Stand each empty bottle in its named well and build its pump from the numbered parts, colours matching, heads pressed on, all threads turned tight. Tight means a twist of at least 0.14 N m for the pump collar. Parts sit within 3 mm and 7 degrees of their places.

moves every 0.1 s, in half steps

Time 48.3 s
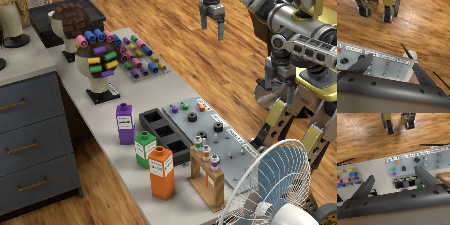C534 R527715697500600500547500412110e533674768 L580742623500600500547500412110e640699586

hold
R500496500 L500496500
R500486500e500486500 L500486500e500486500
R500472500e500470500 L500472500e500470500
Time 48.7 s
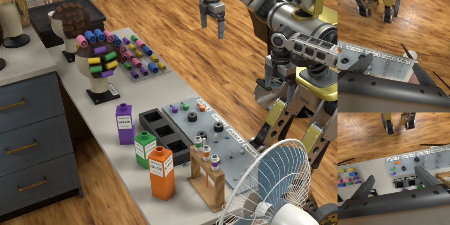C534 R527713697500600500547500412110e533673767 L580740623500600500547500412110e640698586

R500460500e500460500 L500460500e500460500
R500450500e502456498 L500450500e500456500
R500450500e502456498 L500450500e498456500
R500454500e500458500 L500454500e498458500
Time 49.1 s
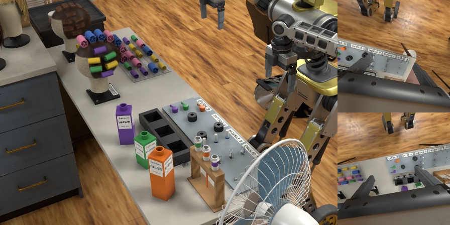C534 R527702697500600500547500412110e533663767 L580729623500600500547500412110e640689586

R500458500e500458500 L500458500e500458500
R500460500e500460500 L500460500e500458500
R500462500e500460500 L500462500e500460500
R500460500e500460500 L500460500e500460500
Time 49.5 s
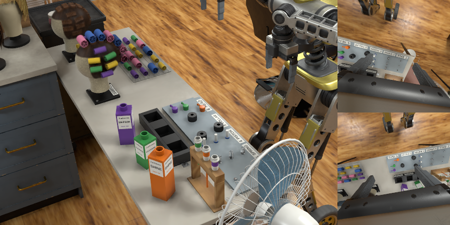C534 R527693697500600500547500412110e533654767 L580720623500600500547500412110e640679586

R500462500e500460500 L500462500e500460500
R500460500e500460500 L500460500e500460500
R500462500e500460500 L500462500e500460500
R500464500e498462502 L500464500e500462500
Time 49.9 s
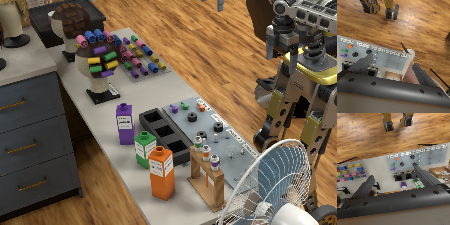C534 R527685697500600500547500412110e533645767 L580712623500600500547500412110e640671586

R500472500e496464502 L500472500e500464498
R500486500e498476502 L500486500e502478498
hold
hold
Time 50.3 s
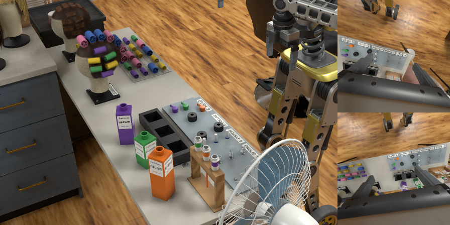C534 R527682697500600500547500412110e533640768 L580709623500600500547500412110e640666586

hold
hold
R500498500
B504500500
B514500499
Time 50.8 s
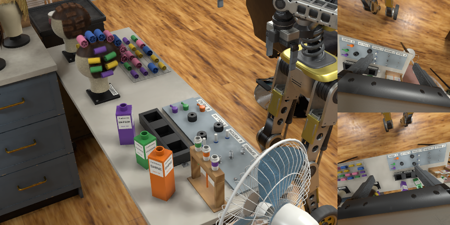C534 R527682696500600500547500412110e532640767 L579709623500600500547500412110e640666586

B528500497
B541500496
B551500495
B557500495
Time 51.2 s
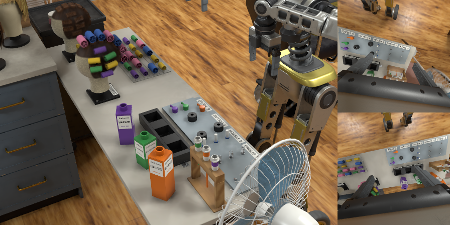C534 R510682689500600500546500411110e519640761 L561709615500600500546500411110e624666578

B560499494
B560499494
B557500495
B551500495
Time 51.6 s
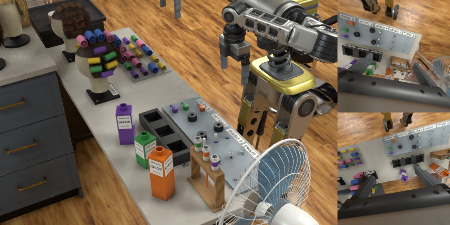C534 R486682679500600500544500410110e496640750 L536709604500600500545500411110e599666566

B541500496
B529500497
B515500499
hold
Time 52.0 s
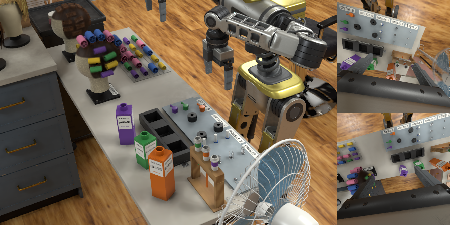C534 R476682674500600500544500410110e485640745 L525709599500600500544500410110e585666560

hold
hold
hold
hold
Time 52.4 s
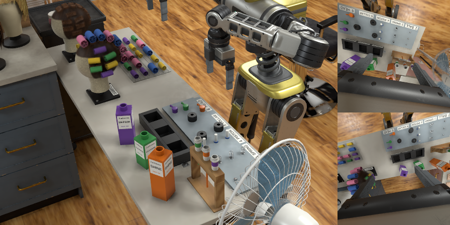C534 R477682675500600500544500410110e485640745 L526709600500600500544500410110e586666560

hold
hold
R492518490498504502474 L488508490500496500474
R479540477498508506500 L469518481500490500500
R465572459496514512500 L445534463500482500500
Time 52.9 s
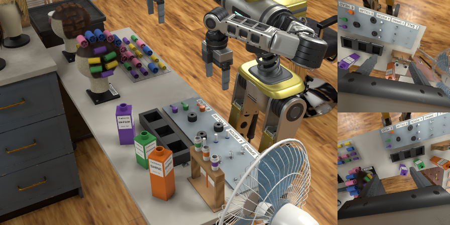C534 R475686672498600499541500409084e484641744 L523711598500600500547500412084e584666560

R453598445494522516500e479518463 L425548448500476500500
R444614437492526518500e479522449 L410556438500472500500
R440618434493526520500e476528437 L402560435500468500500
R438618434495524520500e478534425 L400562433500468500500
